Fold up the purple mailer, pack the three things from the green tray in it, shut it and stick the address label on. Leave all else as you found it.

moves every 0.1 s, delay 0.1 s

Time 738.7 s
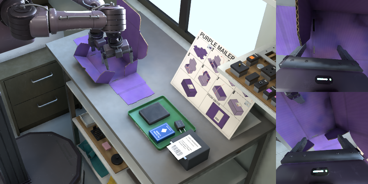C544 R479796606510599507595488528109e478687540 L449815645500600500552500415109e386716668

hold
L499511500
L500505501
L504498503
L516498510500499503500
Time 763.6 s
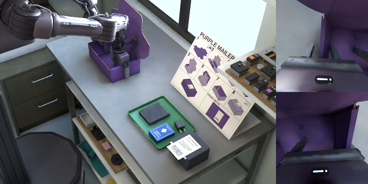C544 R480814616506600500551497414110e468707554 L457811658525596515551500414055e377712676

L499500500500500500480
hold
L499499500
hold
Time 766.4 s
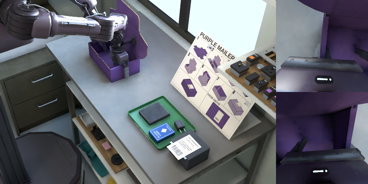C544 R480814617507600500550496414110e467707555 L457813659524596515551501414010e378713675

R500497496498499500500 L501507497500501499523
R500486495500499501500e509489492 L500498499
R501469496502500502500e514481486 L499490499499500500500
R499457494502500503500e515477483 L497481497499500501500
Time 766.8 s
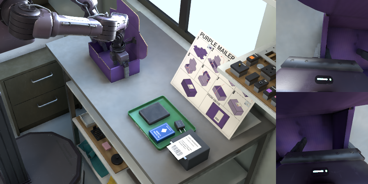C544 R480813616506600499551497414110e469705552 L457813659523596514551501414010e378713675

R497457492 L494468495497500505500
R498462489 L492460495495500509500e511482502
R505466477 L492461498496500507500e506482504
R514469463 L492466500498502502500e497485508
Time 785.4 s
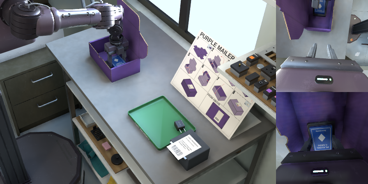C544 R474809626500600499586500552069e465699564 L439763672515595474414500449036e355685691

R500500499
hold
R499499498
hold
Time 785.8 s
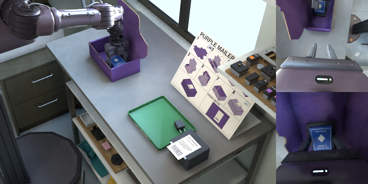C544 R475810626500600499586500552078e464700564 L439763672515595474414500449036e355685691

hold
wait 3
R500499497
R500499496
hold
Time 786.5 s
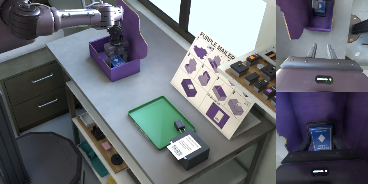C544 R475810625500600499586500552078e465700564 L439763672515595474414500449036e355685691

hold
R499483498e504488498
R499464497e510476495
R501449493
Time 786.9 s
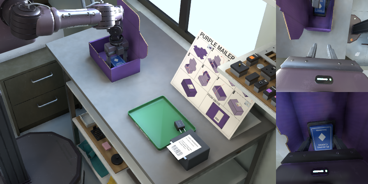C544 R474807625500600500586500552078e466697563 L439763672515595474414500449036e355685691

R504445484
R513458467
R521477450500500501497
R525491441500501501500e516487449
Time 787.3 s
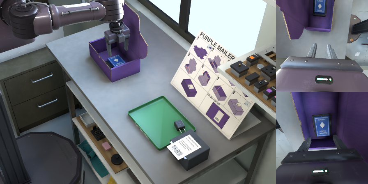C544 R477786618501600500586499552078e474684551 L439763673515595473414500449036e355684691

R527497440
R528499440500502500500
R530500441500503500486
R534501444499503500500
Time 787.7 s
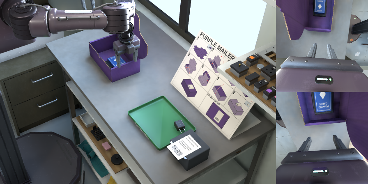C544 R489784592500600500587500550075e480680527 L439763672515595474414500449036e355684691

R538501448499503500492e498495470
R541501450500503500500
R542501451500503500500
R542502451500503500500
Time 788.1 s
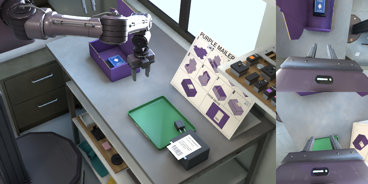C544 R506785569500600500589500546054e479678510 L439763672515595474414500449036e355685691

R543502452500503500500
R543502452500503499500
R543502453500503499500
R542504453500503500500
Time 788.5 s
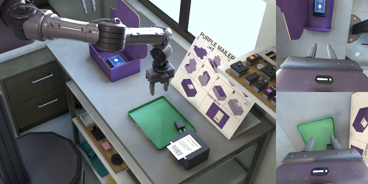C544 R526786547500600500591500542054e477680503 L439763672515595474414500449036e355684691

R539509454499503500500
R530516464499503499500
R520520475500503499500
R510517485
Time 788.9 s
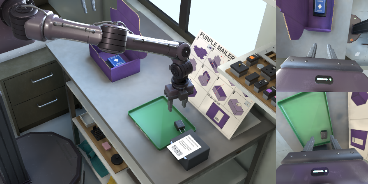C544 R543791528499600500593501538054e479686509 L439763672515595474414500449036e355684691

R503511492
R500505497
hold
hold
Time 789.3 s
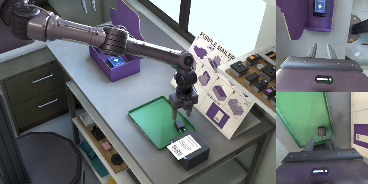C544 R547797523499600500593500536054e478693515 L439763672515595474414500449036e355684691

R497499500
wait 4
R497498500
R495498501
hold
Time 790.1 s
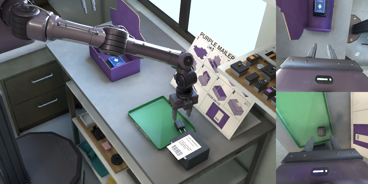C544 R547797524500600500593500536054e478693515 L439763672515595474414500449036e355684691

R497498500
hold
hold
R497512500500501500500
R496526501500502499500
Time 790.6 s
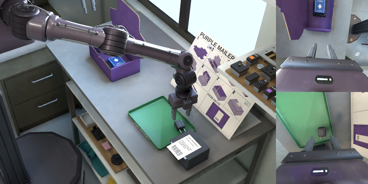C544 R546797524500600500593500536054e478692514 L439763672515595474414500449036e355684691

R496534501
R497533500500501500460
R497522501500500500460
R498508502500499499460
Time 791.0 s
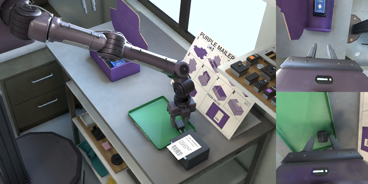C544 R546811524499600500594500534054e475706524 L439763672515595474414500449036e355684691

hold
R496498499500500500460
R496498499500501500463
hold
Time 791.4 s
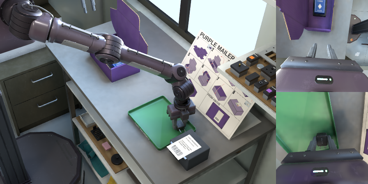C544 R546813524500600500594500535035e473710526 L439763672515595474414500449036e355684691

hold
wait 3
R497498499
hold
R496498499
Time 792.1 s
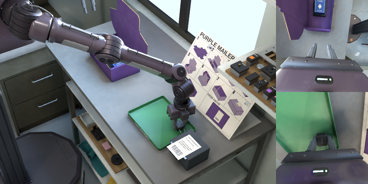C544 R546813524500600500594500534035e473710526 L439763672515595474414500449036e355684691

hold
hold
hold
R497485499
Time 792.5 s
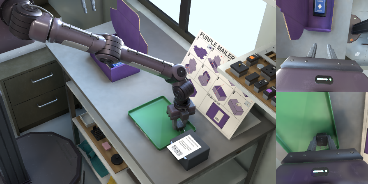C544 R546813524500600500594500534035e473710526 L439763672515595474414500449036e355684691

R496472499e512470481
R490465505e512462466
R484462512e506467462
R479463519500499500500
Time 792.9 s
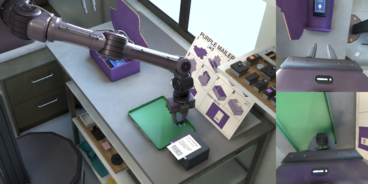C544 R544802526501600500594499534036e477699516 L440763672515595474414500449036e355684691

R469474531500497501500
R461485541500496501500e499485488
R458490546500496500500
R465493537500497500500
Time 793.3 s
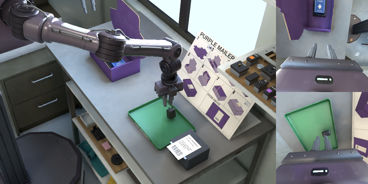C544 R530792540501600500592499538008e477688502 L439763672515595474414500449036e355684691

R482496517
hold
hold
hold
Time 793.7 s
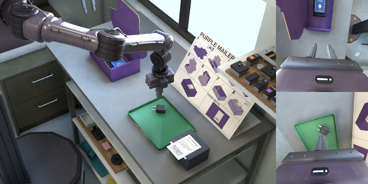C544 R524791548501600500592499540000e476687501 L439763672515595474414500449036e355684691

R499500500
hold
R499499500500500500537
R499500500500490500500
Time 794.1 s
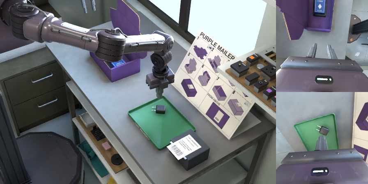C544 R524791548500600500592500540000e476687501 L439763672515595474414500449036e355684691

R500503500500475500540
R501505501500468500540
R502507501500467500540
R503508502500466500500
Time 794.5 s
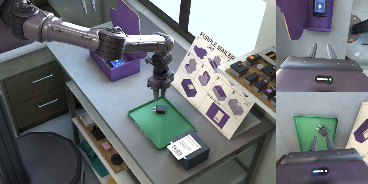C544 R525793548500600500571500571036e477687503 L439763672515595474414500449036e355684691

R502508501500466500500
R502506501500466500500
R501504500500467500500e503496513
R500503501501477500500
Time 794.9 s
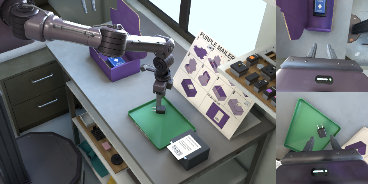C544 R526797549500600500526500597055e478687507 L439763672515595474414500449036e355684691

R500502500500491500500
hold
R499500500500500499500
hold
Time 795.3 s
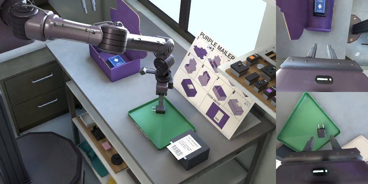C544 R527798549500600500512500599055e478686509 L439763672515595474414500449036e355684691

hold
hold
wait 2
R500499500
R501499500
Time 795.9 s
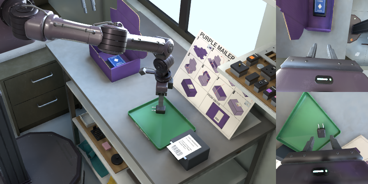C544 R527798549500600500512500599055e478686509 L439763672515595474414500449036e355684691

hold
hold
hold
R498505499500500500503
R497510498500501500505
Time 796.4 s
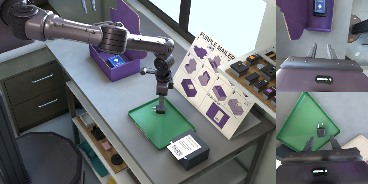C544 R527798549500600500512500599055e478686509 L439763672515595474414500449036e355684691

R497512498
R498514498
R498523499
R498530500500500500460
